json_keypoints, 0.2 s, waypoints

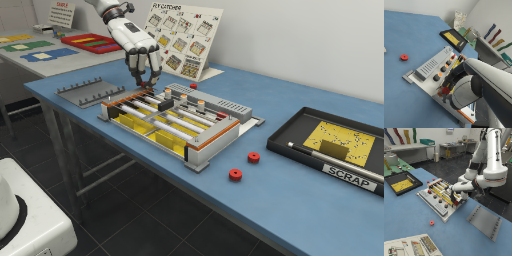R 596 167 81, 0 0 -100, 15 -99 0, 17, tips 18 47 176, 34 85 177, 9 85 177, -14 60 80, -31 60 72. Base. Camera 77 -471 380, 66 55 -50, 65 -76 1
{"arm": {"points": [595.5, 167.2, 201.4, 592.8, 184.9, 81.4, 598.2, 148.4, 81.5], "thumb": [17.7, 46.7, 176.1], "index": [33.7, 84.8, 177.4], "middle": [8.5, 84.8, 177.4], "ring": [-14.0, 60.2, 79.6], "little": [-31.2, 59.9, 72.1]}, "base": [0.0, 0.0, 0.000]}

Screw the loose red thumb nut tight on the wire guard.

{"arm": {"points": [597.9, 165.7, 202.7, 599.3, 175.7, 82.6, 593.7, 154.7, 82.7], "thumb": [24.9, 68.4, 169.2], "index": [31.8, 75.2, 174.0], "middle": [8.4, 76.9, 174.0], "ring": [-14.6, 60.8, 79.0], "little": [-30.4, 59.4, 72.4]}}
